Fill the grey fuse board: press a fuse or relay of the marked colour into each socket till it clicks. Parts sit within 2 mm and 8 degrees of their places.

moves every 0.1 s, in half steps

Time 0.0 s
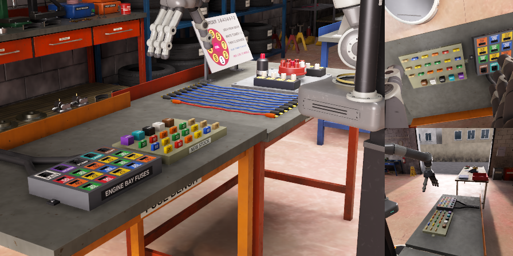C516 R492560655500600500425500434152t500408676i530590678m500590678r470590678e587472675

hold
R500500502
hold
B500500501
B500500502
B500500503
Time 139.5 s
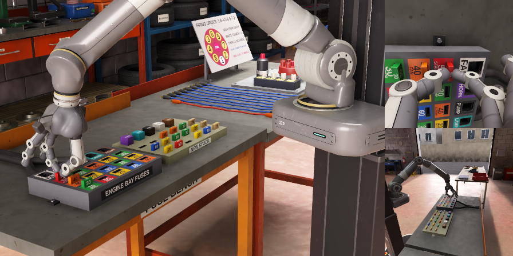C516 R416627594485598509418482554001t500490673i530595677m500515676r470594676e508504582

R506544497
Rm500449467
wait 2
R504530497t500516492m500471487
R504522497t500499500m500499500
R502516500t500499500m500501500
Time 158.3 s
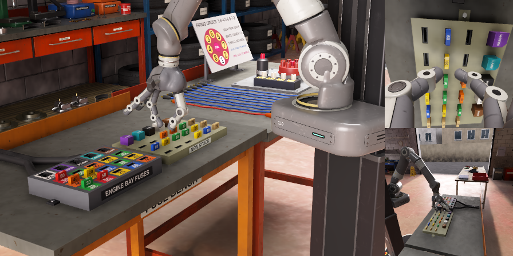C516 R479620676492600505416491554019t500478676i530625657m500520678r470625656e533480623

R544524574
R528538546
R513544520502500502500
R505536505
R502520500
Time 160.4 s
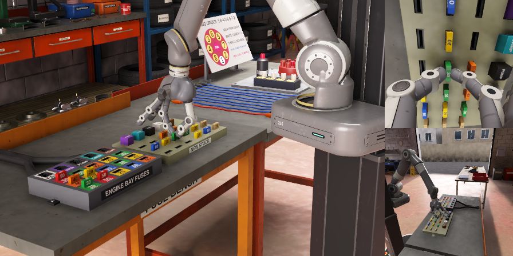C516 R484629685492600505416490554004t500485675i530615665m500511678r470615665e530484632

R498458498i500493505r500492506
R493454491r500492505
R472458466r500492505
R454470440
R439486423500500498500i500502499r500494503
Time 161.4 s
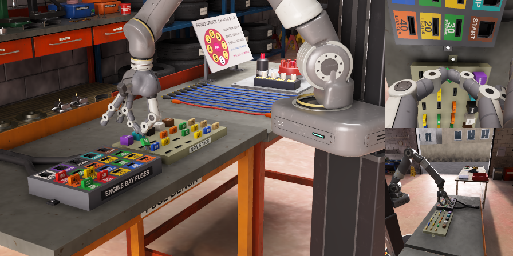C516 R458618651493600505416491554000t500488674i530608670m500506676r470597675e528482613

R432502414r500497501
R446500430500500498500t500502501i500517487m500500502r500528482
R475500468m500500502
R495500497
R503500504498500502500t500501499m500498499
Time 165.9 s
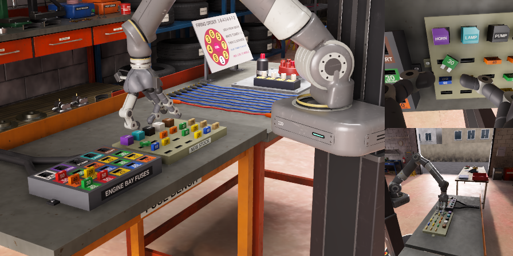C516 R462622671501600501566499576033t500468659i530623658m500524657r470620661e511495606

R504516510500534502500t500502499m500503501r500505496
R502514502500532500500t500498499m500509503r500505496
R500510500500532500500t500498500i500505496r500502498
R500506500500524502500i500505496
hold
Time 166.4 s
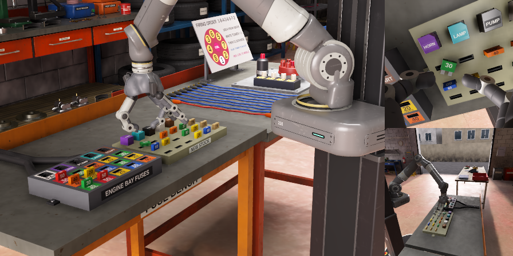C516 R462625672500600500584500555041t500467658i530623659m500531660r470624657e508498605

Ri500503497
hold
R500500500
R500506500
R500518500498502500500
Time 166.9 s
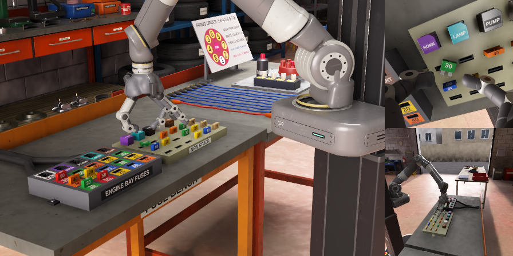C516 R462626672500600500583500555042t500466658i530624657m500531660r470625657e508499605

R500532500
R502542500500502500500
R502542500
R500534500500502500500
R500522500
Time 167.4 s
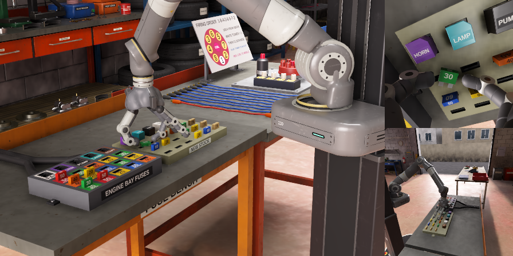C516 R462636672500600499584500553042t500466658i530625657m500531660r470625657e503504607

R502510500500502500500
R502504500
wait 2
Rt500506500m500495500
hold
Rt500506500
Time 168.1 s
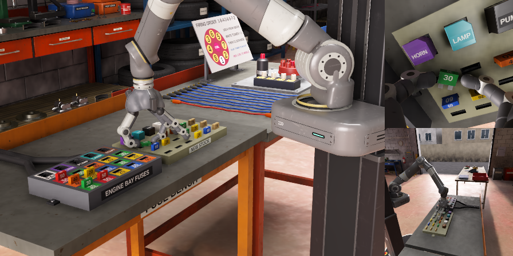C516 R462637672500600500585500553035t500469658i530625657m500528660r470625657e502505607

Rt500504500m500495500
Rm500495500
Rt500502500
Rt500498500m500499500
Rt500500499i500498502m500498499r500498502
Rt500502498i500493506m500495497r500493506
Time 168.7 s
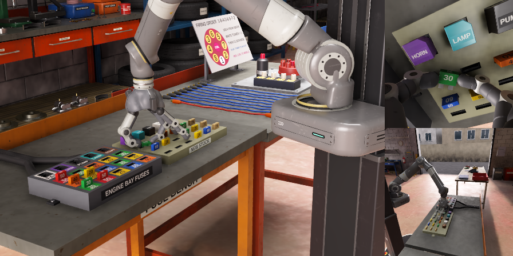C516 R462637672500600500585500553029t500472658i530624657m500524660r470624657e502505607

Rm500495498
R500498500t500504499i500492506m500495499r500493506
R500492500i500492506r500492506
R500486498i500492506m500495499r500492506
R500478500t500504499i500492505r500492506
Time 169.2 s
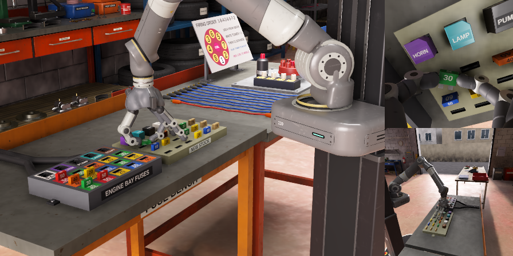C516 R462635672500600500585500553026t500473658i530614665m500522660r470614666e503504606

R500468500i500492505m500494498r500492505
R500456500i500492505r500492505
R500454500i500492505r500495503
R500472498i500492505r500495503
R500494500i500492504r500495503
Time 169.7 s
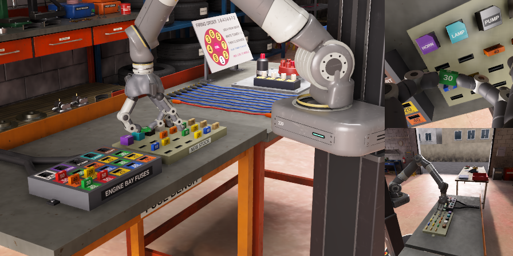C516 R462625671500600500585500553026t500473658i530603673m500522660r470605672e507499605

hold
hold
R496490499500506500500i500497501
R487482494500510500500
R467484483500512500500
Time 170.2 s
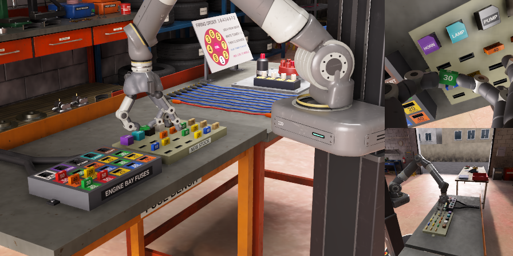C516 R461623671500600500587500549026t500473658i530595676m500522660r470601674e507499604

R447490472500514500500
R425496463502514500500
R412500457500512500500
R412508455500512500500
R421518462500512500500
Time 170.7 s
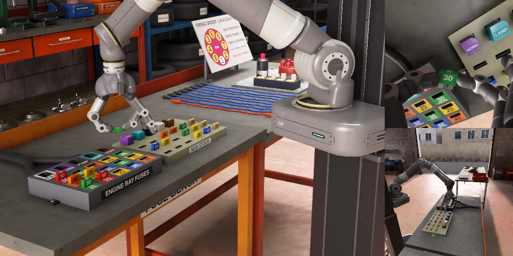C516 R441623661501600500593499538026t500473658i530595676m500522660r470601674e501508597

R452532475
R480542489500502502500
R496532499
R500518500
hold
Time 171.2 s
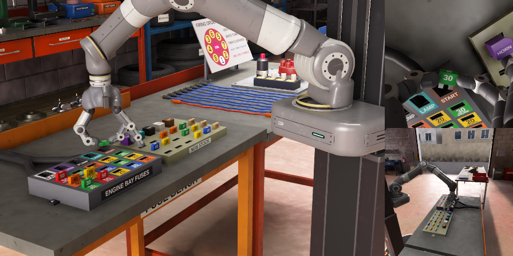C516 R434631657501600500594499535026t500473658i530595676m500522660r470601674e496516596

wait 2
R500500500
Rt500503499m500495498
Rt500501500m500498500
Rt500499500m500501500
Rt500498500m500502500
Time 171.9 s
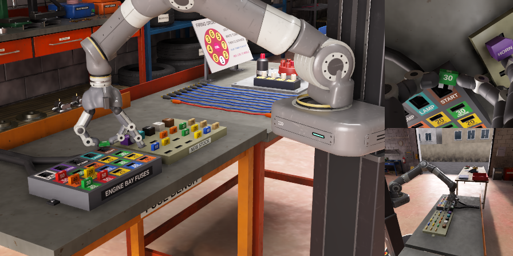C516 R434631657500600500594500535027t500473658i530595676m500523660r470601674e496516596

Rt500496500m500503500
Rt500495500m500504500
Rt500494500i500514493m500508500r500512493
Rt500496500i500517491r500514491
Ri500517490
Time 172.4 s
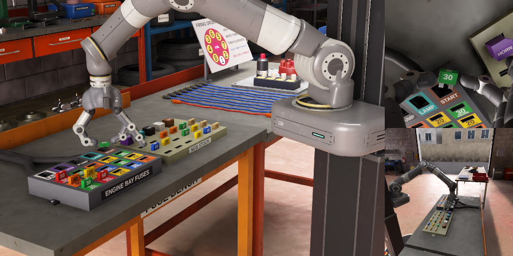C516 R434631657500600500594500535040t500467658i530605671m500530660r470610669e496516596

Ri500516489r500513490
Ri500514490r500513490
Ri500511492
Rr500505496
Ri500502498r500503497
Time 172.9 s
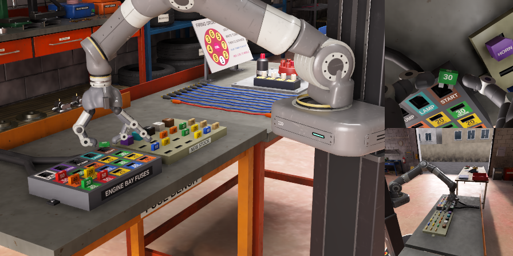C516 R434631657500600500594500535043t500466658i530624658m500532660r470623659e496516596

R500498500i500501499
R500488500i500502498
R500474500i500503497
R500458500
R502448500
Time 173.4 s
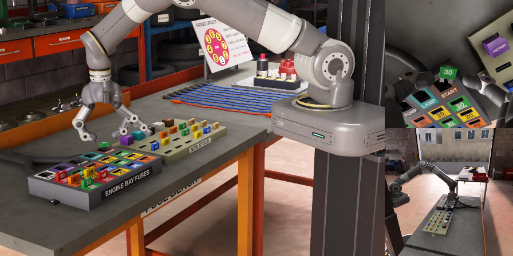C516 R434626658500600500594500535043t500466658i530622659m500532660r470624657e498513596

R502452500i500504496
R500464500i500504496
R498482498
R500494500
Ri500504496
R500500500
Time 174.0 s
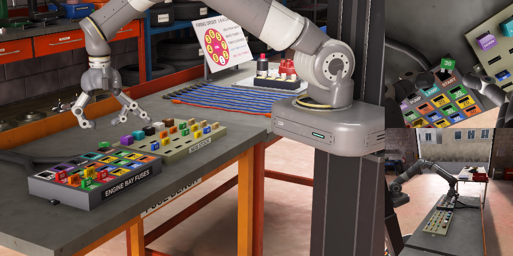C516 R434617658500600500594500535043t500466658i530622659m500532660r470624657e500509595

hold
Rt500494507m500507506
Rt500476518m500525517
Rt500458520m500545519
Rt500452513m500550511
hold
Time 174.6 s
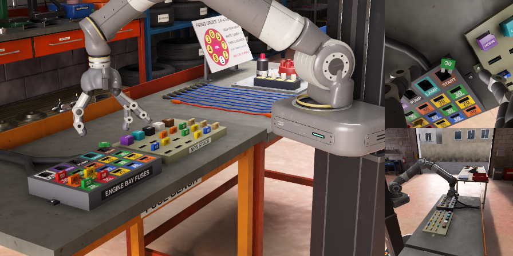C516 R434618657500600500594500535120t500430679i530622659m500574680r470624657e500509595

Rt500477497m500517498
hold
hold
R500500502494502499500t500502499i500503497m500496500
R500500502489504498500t500511499m500488500
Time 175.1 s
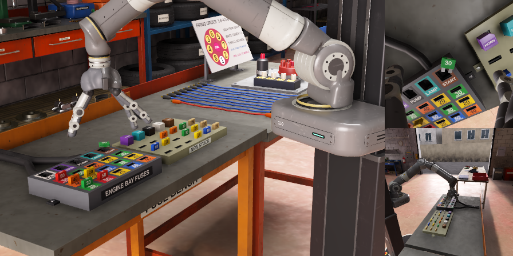C516 R434617657501600498594500534152t500409676i530622659m500590678r470624657e500509597

R499500504489502498500m500488500
R499500504489502498500t500510499i500503497m500489499
R499498504489504496500t500508500m500489500
R499500504489504496500t500508500m500489500
R499500504489502498500t500507500m500488500
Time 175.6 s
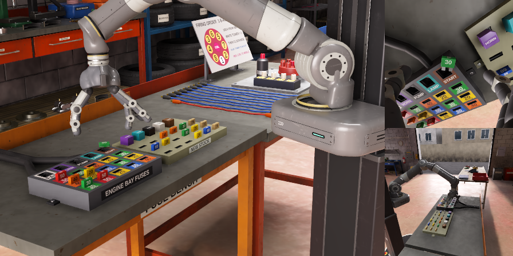C516 R433617658504599488595500531124t500424676i530621661m500571678r470624657e498512603

R499500504488502498500t500506500m500488500
R499500504488504498500t500507500m500488500
R499502504489504496500t500507500m500488500
R499500504489502496500t500508499m500488500
R501500504489502498500t500509500m500488500
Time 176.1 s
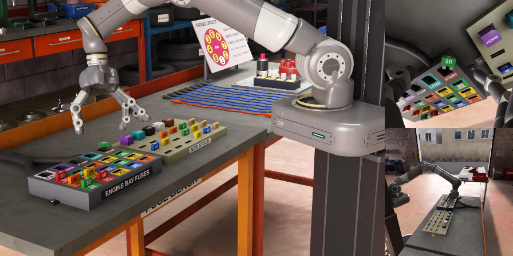C516 R433617659506597478596500529097t500433676i530621661m500553678r470624657e496515611

R501500504489504498500t500509500m500488500
R499500504489504498500t500510500m500488500
R499500504489504498500t500510500m500488500
R499500504488502498500t500510500m500488500
R501500504487502496500t500509500m500495500
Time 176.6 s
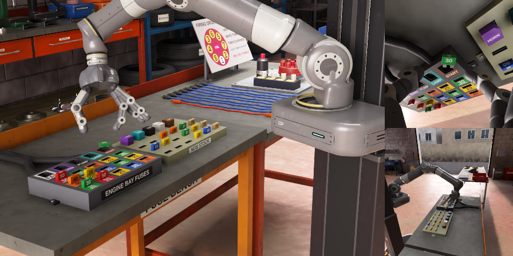C516 R433617660508594467597501526067t500446676i530621661m500536678r470624657e494518618

R498502502489504496500t500511500m500495500
R498502500489504498500t500512500m500497500
R500500502489502498500t500512500
R500504502t500512500m500498500
R500512500t500504499m500493499
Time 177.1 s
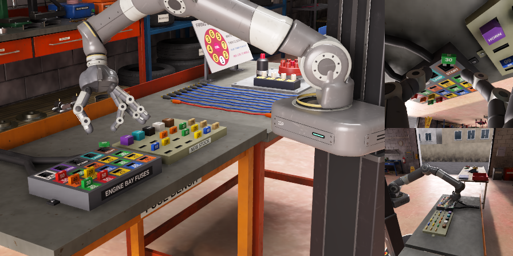C516 R433618661510591459597500523047t500461676i530621661m500531678r470624657e493522625

R500520498t500515496i500501499m500476492r500495504
R500528500t500503499i500504496m500498499r500501500
R500524500t500515497i500502498m500485495r500497503
R500516500t500499502i500503497m500514504r500503498
hold
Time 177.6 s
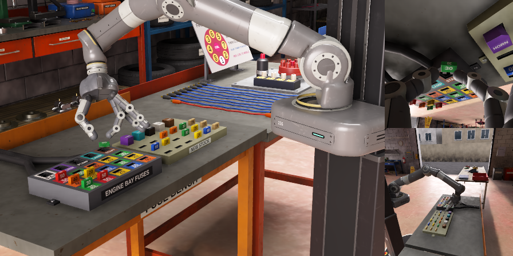C516 R433624660510591459597500523021t500473674i530619662m500517674r470623659e492525625

Rt500495502i500503497
Ri500503497
Ri500503497
R500502500
R502516500500502500500
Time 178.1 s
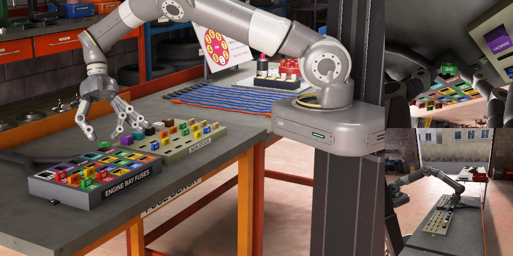C516 R433625660510591459597500523038t500468676i530616665m500530678r470625657e492525625

R502528500
R500526500i500506495
R500514500
R500504500
Ri500505496
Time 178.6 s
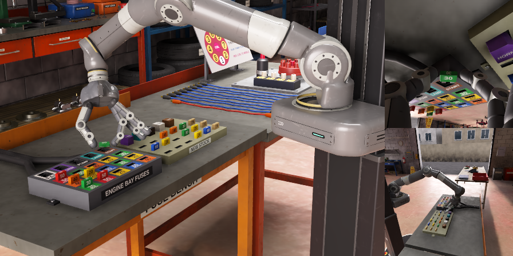C516 R433629660509591459597500523038t500468676i530618663m500530678r470625657e491527625

R500500500i500505496
Ri500505496
Rt500504500i500504496m500496500
Rt500505500i500503497m500495500
Rt500505500
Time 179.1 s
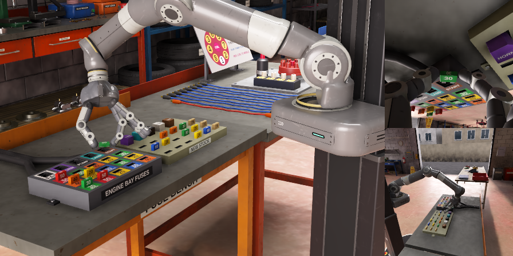C516 R433629660509591459597500522032t500471676i530624658m500527678r470625657e491527625

Rt500505500m500495500
Rt500505500m500495500
Rt500502500
Rt500503499i500499501m500495499r500499501
Rt500506497i500493506m500490496r500496504
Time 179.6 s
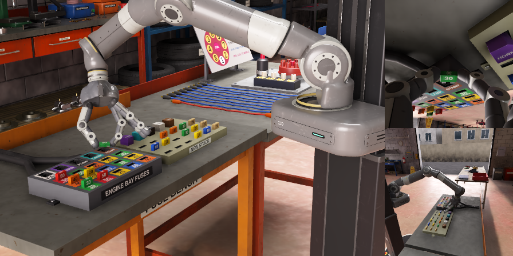C516 R433629660509591459597500522027t500474676i530624657m500524679r470625657e491527625

Rt500510496m500485494r500491507
R500494500i500492506r500491507
R500486500t500510497i500492506r500492506
R500478500i500492506r500492506
R502474500i500492505r500492505
